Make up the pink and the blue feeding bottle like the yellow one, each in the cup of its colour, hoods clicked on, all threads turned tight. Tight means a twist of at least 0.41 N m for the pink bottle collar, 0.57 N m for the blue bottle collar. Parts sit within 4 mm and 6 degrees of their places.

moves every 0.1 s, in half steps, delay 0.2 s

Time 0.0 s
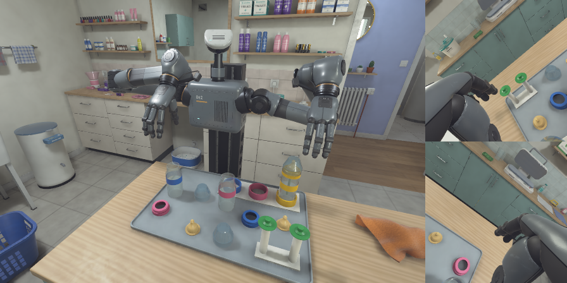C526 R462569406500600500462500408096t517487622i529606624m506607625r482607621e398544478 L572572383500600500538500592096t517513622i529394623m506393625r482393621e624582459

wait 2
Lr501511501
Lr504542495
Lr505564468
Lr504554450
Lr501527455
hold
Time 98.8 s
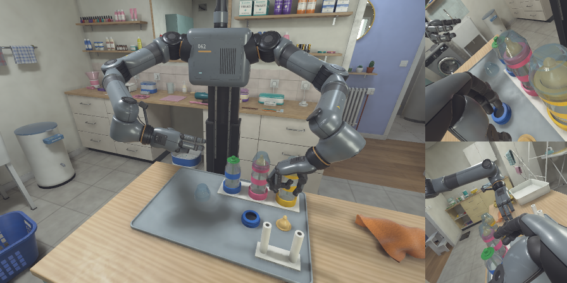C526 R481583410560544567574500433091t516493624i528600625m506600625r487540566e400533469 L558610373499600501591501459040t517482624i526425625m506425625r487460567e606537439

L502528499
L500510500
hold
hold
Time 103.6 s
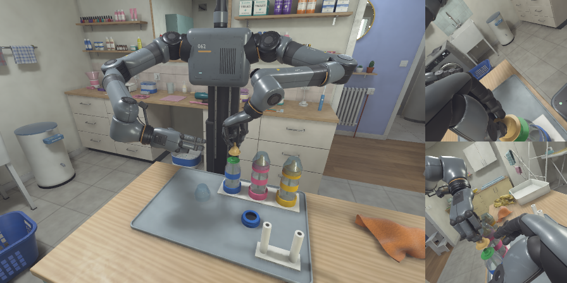C526 R481583410560544567574500433091t516493624i528600625m506600625r487540566e400533469 L520587415501600500593500463005t517467623i524446625m506445625r487458558e618528447

L497512504
L497522506
L497532506
L498536505
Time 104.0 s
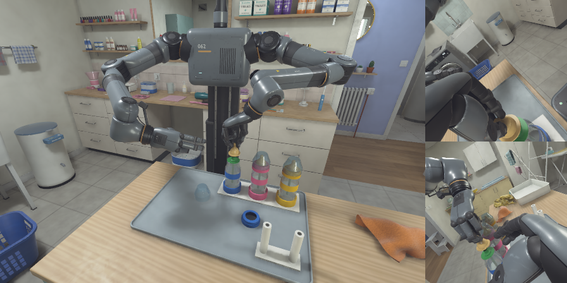C526 R481583410560544567574500433091t516493624i528600625m506600625r487540566e400534469 L520590416500600500593500463005t517466623i524446625m506445625r487458558e617529447

L499530503
L500520500
L500510500
hold
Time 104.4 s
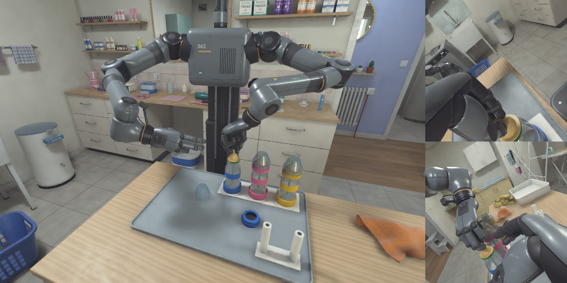C526 R481583410560544567574500433091t516493624i528600625m506600625r487540566e400534469 L520595416500600500593500463005t517466623i524446624m506445625r487458558e617532448

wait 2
L500504500t500497499i500502499m500501499
Lt500499500i500500501m500501500
Lt500501500i500499500m500499500
L500496500t500501500i500498500m500498500
L500476500500504500500t500502500i500497499m500497500
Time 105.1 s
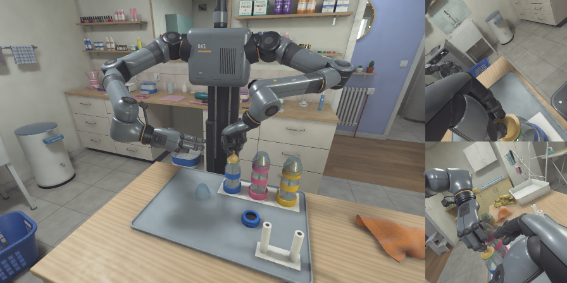C526 R481583410560544567574500433091t516493624i528600625m506600625r487540566e400534469 L520596416500600500593500463006t516468624i524445625m506445624r487458558e617532448

L502452495500506500500t500503500i500497500m500496500
L509452472500508500500t500508500i501488500m500489500r500501503
L520468445500508500500t501513500i502484500m500485500r500501505
L526498424500508500500t501517500i502480500m500481500r500501505
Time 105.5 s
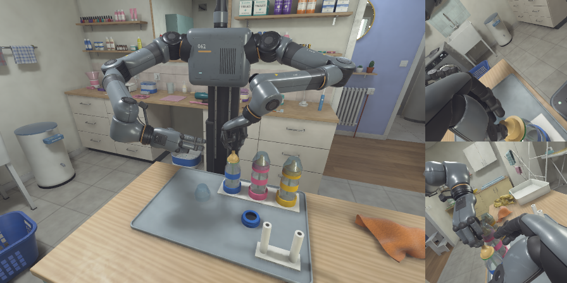C526 R481583410560544567574500433091t516493624i528600625m506600625r487540566e400534469 L520590415500600500592499460012t516470624i524442624m506441624r487458558e617530447

L527526414500510500500t500518500i502481500m500481500r500501505
L526544416502512499500t500519500i502482500m500482500r500501504
L525552422502510499500t500519500i502482500m500482500
L524560429500510500500t500516500i501484500m500484500e457522472
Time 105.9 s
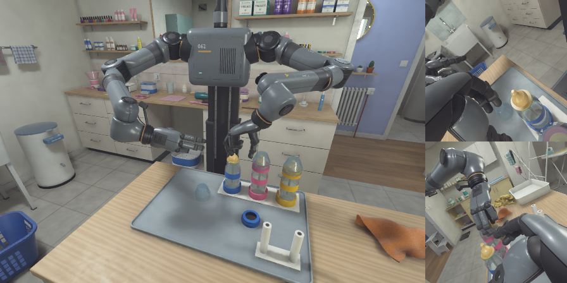C526 R481583410560544567574500433091t516493624i528600625m506600625r487540566e400533469 L525591399500600500589500454053t517489624i527420625m506420624r487459564e613531443

L523566434497510499500t500509500r500500501
L520574443497510499500t500502500
L517580449499510498500
L514584460499510498500
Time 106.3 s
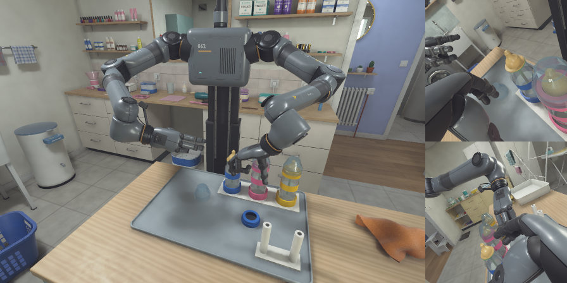C526 R481583410560544567574500433091t516493624i528600625m506600625r487540566e400533469 L530604384500600500585500447089t517507624i528402625m506402624r487460566e603536436

L511582471497508499500
L507568484497506499500
L503548494497504499500
L502526499
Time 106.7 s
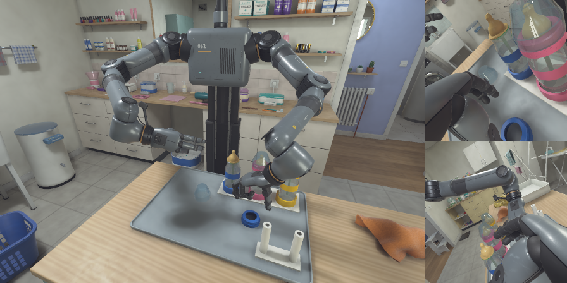C526 R481583410560544567574500433091t516493624i528600625m506600625r487540566e400533469 L533623376500600500581500441088t517505624i528401625m506401624r487460567e588544431

hold
hold
hold
L499510498t500496500i500505500m500505500
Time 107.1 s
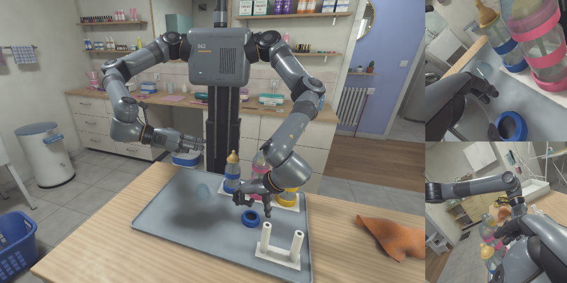C526 R481583410560544567574500433091t516493624i528600625m506600625r487540566e400533469 L533627376500600500580500440088t517505624i528401625m506401624r487460567e586546431

L496520497
L496530497i500505500m500505500
L498534497500502500500t500497499i500505500m500505500
L499534498i500505500m500505500
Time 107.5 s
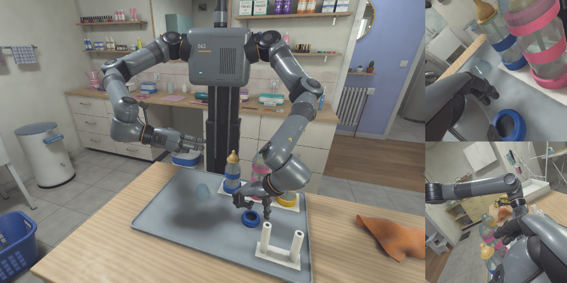C526 R481583410560544567574500433091t516493624i528600625m506600625r487540566e400533469 L533630375500600500580500440080t517502624i528406625m506405624r487460567e584546431

L499528498t500497500i500505500m500505500
L500520500t500495500i500505500m500505500
L500512500t500494500i500505500m500505500
Li500505500m500505500
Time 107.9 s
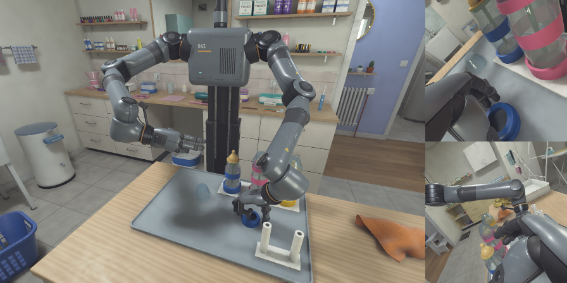C526 R481583410560544567574500433091t516493624i528600625m506600625r487540566e400533469 L532637375500600500580500440070t517498624i527412625m506411624r487460567e576549430

Lt500495500i500505500m500505500
Lt500495500i500505500m500505500
Lt500495500i500505500m500505500
Lt500499500i500501500m500501500
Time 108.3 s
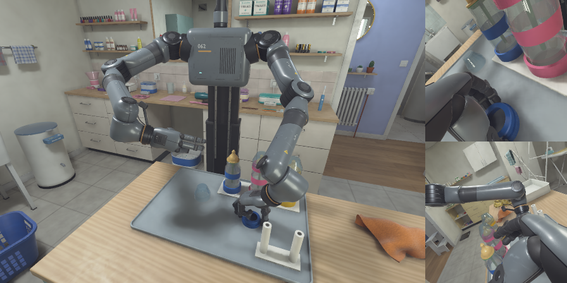C526 R481583410560544567574500433091t516493624i528600625m506600625r487540566e400533469 L533638375500600500580500440059t517493624i527418625m506417624r487460567e576549430

Lt500495500i500502500m500501500r500500499
Lt500490500i500503500m500503499r500500497
Lt500488500i500504500m500504499
Li500505500r500500497
Lt501489499i500506499m500506499r500500497
R503504501 L498496501500498500500r500500497
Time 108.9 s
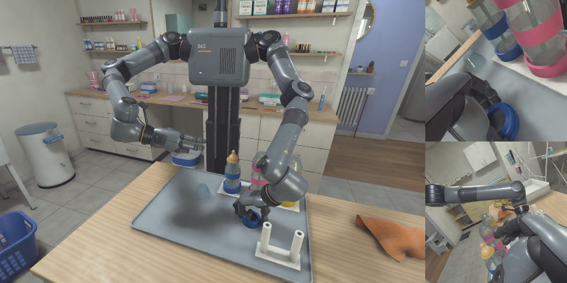C526 R481583410560544567574500433091t516493624i528600625m506600625r487540566e400533469 L533638375500600500580500440057t517491624i527418625m506418624r487460564e576549430

R517520497 L499476503500492500500r500500497e535490501
R536540494 L498450505500484500500
R554560490 L499428514500478500500r500500497
R567574488 L494412526501472502500
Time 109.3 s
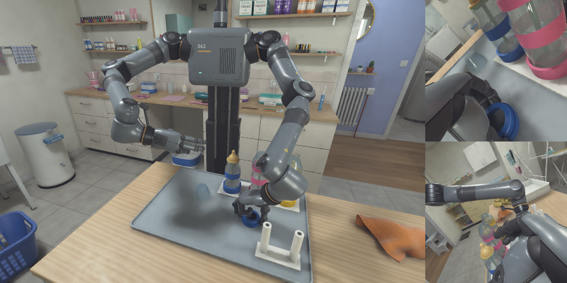C526 R483586409561543567574500433091t516493624i528600625m506600625r487540566e403536468 L532634375500600500582499443056t517491623i527419624m506418624r487460561e583547431

R571580488 L489406538501470502500
R571582488e576540468 L485408547501470502500r500499498
R567578488 L482414554501470502500
R562574488 L480414557501470502500e567454533
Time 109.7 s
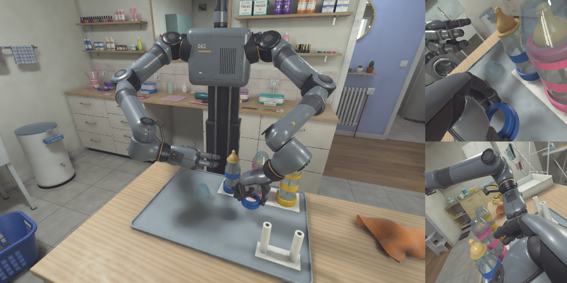C526 R495599407560543567575500433091t516493624i528600625m506600625r487540566e414544463 L531618380500600499591499458056t517491623i527419624m506418624r487460558e598543436

R551558489 L480418562501470502500r500498499
R536540494 L480424566503470501500
R519522496 L477426570501470502500
L475432574500470500500
